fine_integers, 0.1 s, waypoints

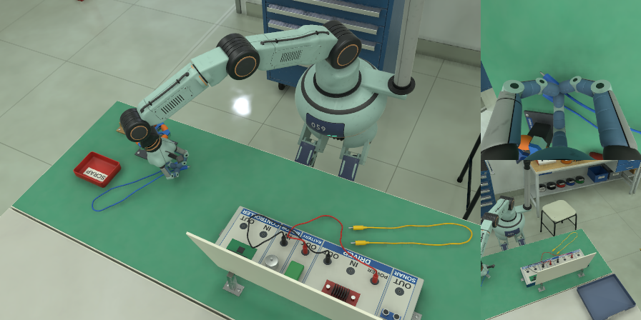R 485 -327 38, -24 19 -95, 76 -57 -31, 2, tips 0 -11 129, 8 0 133, -9 1 133. Base. Camera 1199 421 1191, -54 -38 -75, -48 87 -9
48534,-32654,3765,-25512,-12739,1830,247,0,-1096,12903,818,5,13345,-853,74,13321,0,0,0

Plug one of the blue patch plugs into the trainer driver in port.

48669,-30258,11687,-26006,-13368,793,457,0,-221,12493,-1277,-706,11642,1269,-756,11619,-12,17,2
